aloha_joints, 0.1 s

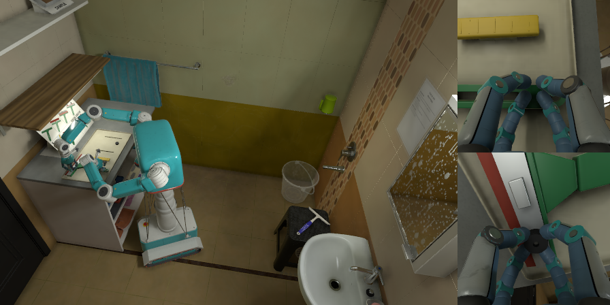R joints 105 38 -119 68 -56 63 127, 575 -218 31, 1 -1 -100, 0 100 -1, 19, tips 0 -15 122, 18 0 123, 0 18 123, -15 0 122. L joints 72 5 -56 75 -94 75 -90, 376 -176 37, -27 -51 -82, -90 -16 40, 13, tips 0 13 123, 13 0 123, 0 -13 123, -14 0 123. Torso joints 386. Base. Camera 134 1413 1541, -30 -67 -68, -94 34 7
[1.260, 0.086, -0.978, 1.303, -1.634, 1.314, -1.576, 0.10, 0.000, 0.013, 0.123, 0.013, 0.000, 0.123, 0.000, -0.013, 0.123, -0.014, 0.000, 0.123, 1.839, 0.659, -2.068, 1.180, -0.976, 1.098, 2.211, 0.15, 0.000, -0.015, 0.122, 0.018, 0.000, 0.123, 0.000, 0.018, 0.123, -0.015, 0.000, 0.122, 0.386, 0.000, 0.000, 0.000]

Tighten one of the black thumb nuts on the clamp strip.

[1.256, 0.085, -0.982, 1.298, -1.638, 1.312, -1.579, 0.13, 0.000, 0.013, 0.123, 0.013, 0.000, 0.123, 0.000, -0.018, 0.125, -0.022, 0.000, 0.126, 1.869, 0.644, -2.131, 1.181, -0.906, 1.066, 2.654, 0.03, 0.000, 0.003, 0.111, -0.012, 0.001, 0.102, 0.001, -0.012, 0.103, 0.013, 0.001, 0.103, 0.386, 0.000, 0.000, 0.000]
